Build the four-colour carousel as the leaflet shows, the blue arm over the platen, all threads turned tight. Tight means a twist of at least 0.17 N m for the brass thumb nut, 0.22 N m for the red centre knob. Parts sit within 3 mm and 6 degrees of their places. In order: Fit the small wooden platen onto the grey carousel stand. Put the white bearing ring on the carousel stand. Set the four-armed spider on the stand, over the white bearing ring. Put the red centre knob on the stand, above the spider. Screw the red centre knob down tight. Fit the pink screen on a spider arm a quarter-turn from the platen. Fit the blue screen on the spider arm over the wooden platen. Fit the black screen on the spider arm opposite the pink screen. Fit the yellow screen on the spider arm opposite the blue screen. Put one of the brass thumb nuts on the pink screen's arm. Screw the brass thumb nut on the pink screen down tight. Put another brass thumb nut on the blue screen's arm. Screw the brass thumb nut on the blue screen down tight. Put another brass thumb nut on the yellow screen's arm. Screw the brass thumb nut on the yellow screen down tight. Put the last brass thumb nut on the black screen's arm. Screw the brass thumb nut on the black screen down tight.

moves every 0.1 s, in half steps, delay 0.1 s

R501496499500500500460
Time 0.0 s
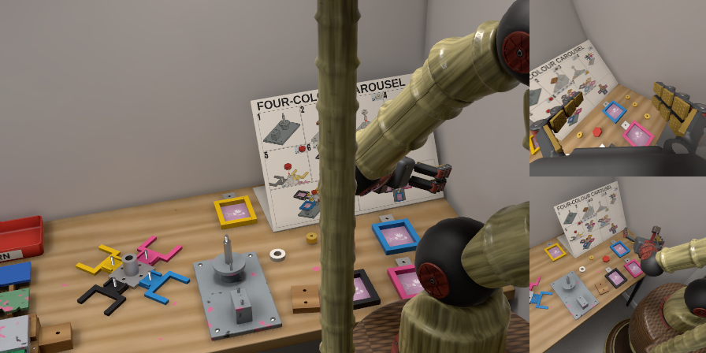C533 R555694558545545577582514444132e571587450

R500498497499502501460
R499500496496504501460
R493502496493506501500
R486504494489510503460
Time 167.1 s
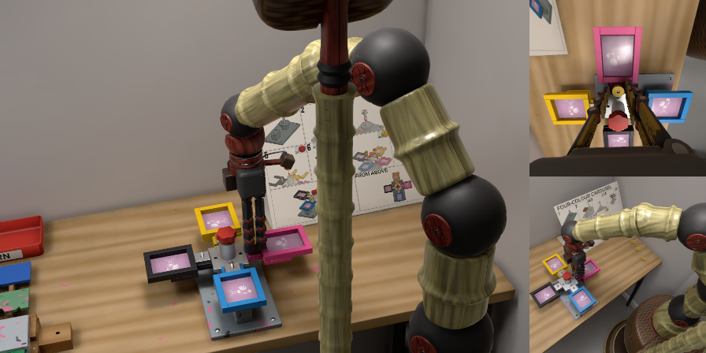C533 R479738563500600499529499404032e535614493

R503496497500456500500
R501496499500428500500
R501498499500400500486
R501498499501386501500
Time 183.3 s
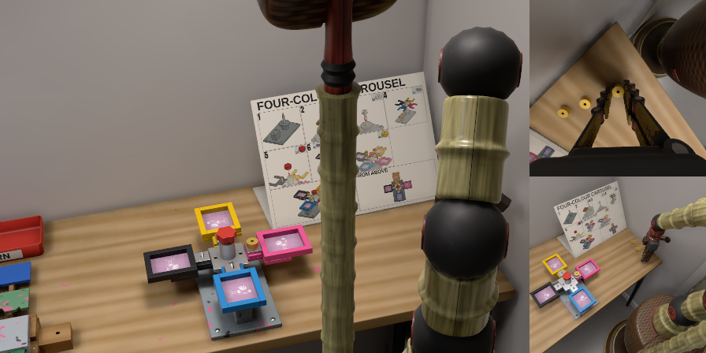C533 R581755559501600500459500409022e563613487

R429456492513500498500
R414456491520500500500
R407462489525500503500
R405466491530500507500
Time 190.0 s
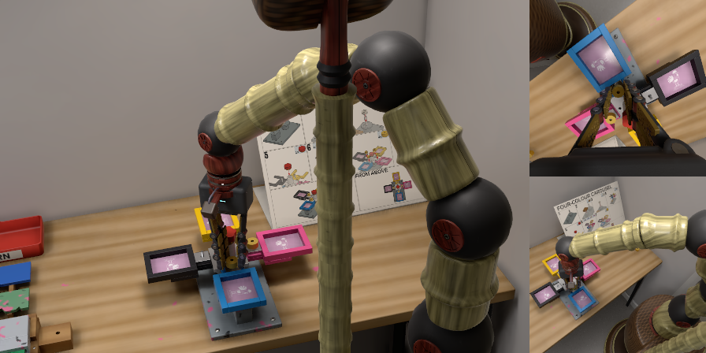C533 R469738547500600499404500528027e534613487

R501496499500390500500
R503496500500382500500
R503496500501382501500
R501496499501384501485
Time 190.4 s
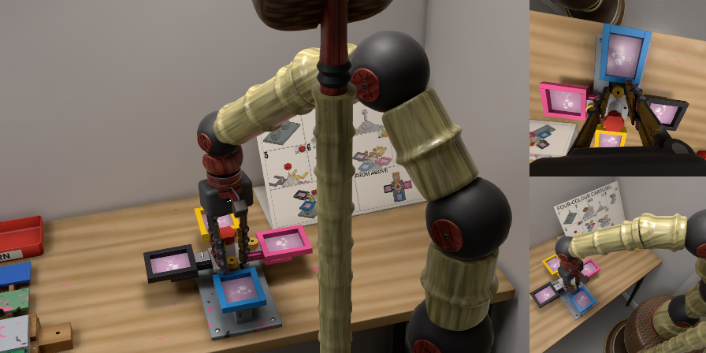C533 R469738548501600499414500450032e534613487

R501496499500384500500
R501496499500398500500
R501496499500480500500
R503496497501570501500
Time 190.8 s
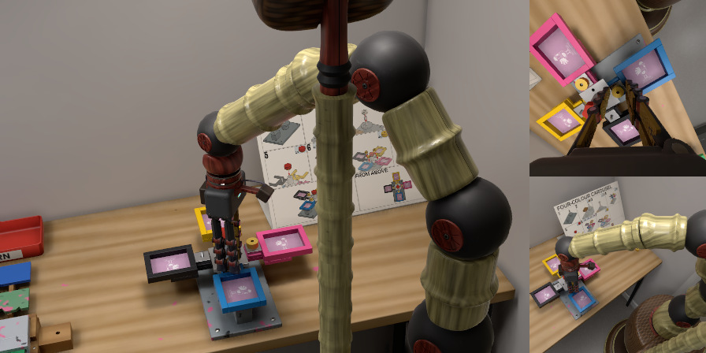C533 R469738548500600499470499404032e534613487

R503496497501610501500
R503496497500616500500
R503496497500618500500
R503496497500618500509
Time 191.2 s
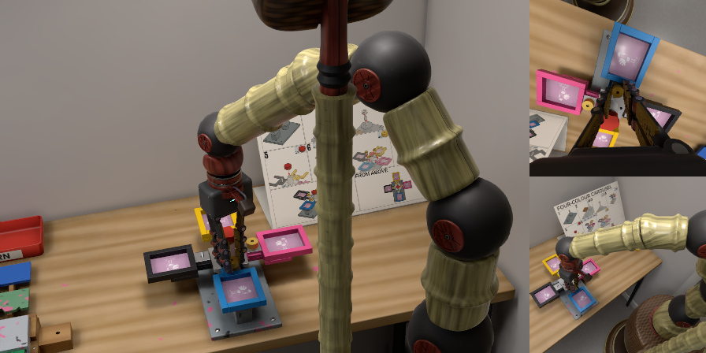C533 R469738547500600500411500455023e534612487

R503496497500618500500
R503496497500606500500
R504496499500552500500
R504496499500494500500
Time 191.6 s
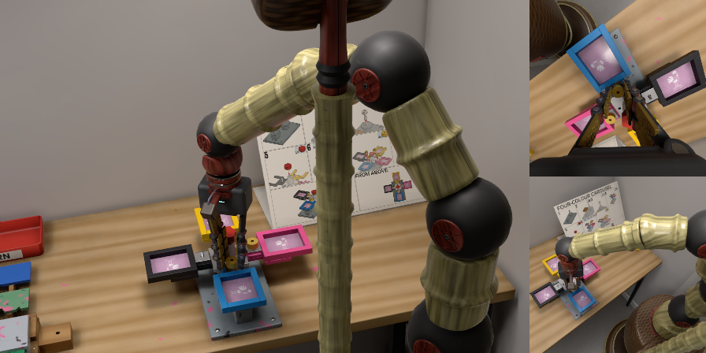C533 R469738547500600500405500532026e534612487

R501498499500466500500
R501498499500460500500
R501496499500460500500
R501496499500454500500
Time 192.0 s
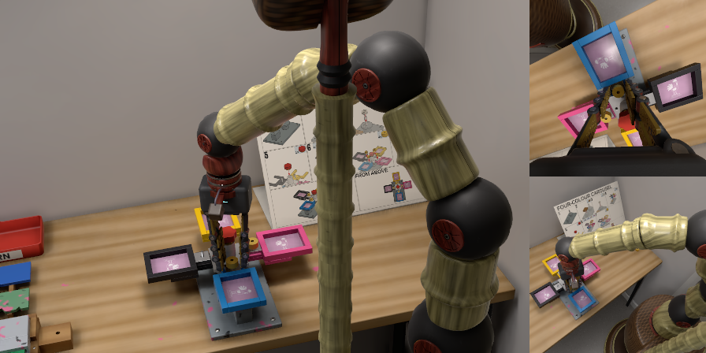C533 R469738547501600500400501509032e534613487

R501496499500428500500
R501496499500400500500
R501496499500386500500
R504498499500382500486
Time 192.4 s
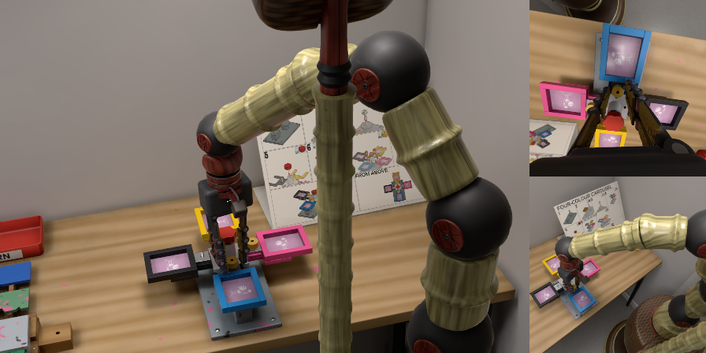C533 R469738547501600500413500450032e534613487

R504498499500382500500
R501496499500400500500
R501496499500482500500
R501496499500570500500
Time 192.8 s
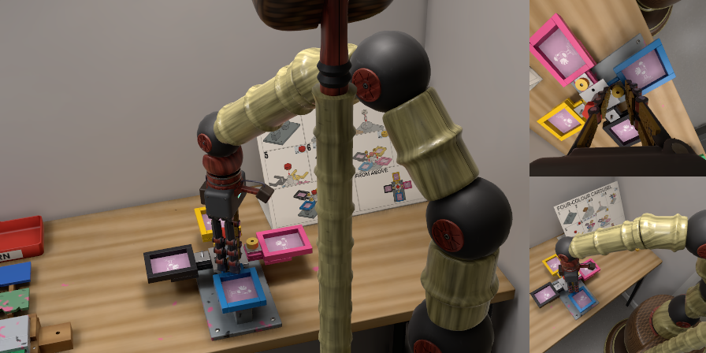C533 R469738548501600500470500405028e534612487

R503496497500610500500
R503496497501616501500
R503496497501618501493
R503496497500618500510
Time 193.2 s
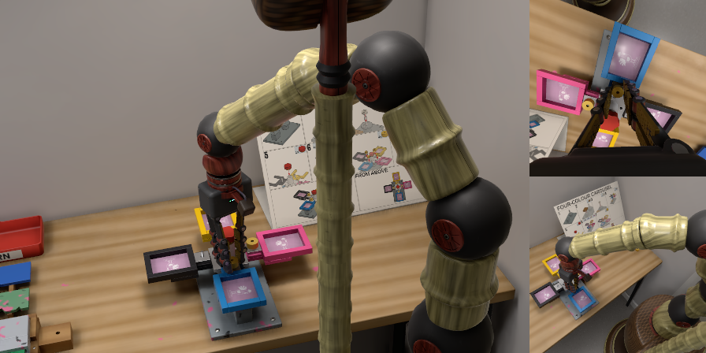C533 R469738547500600500411500455023e534612487

R501496499500618500508
R503496497500606500500
R503496497500552500500
R504496499500494500500
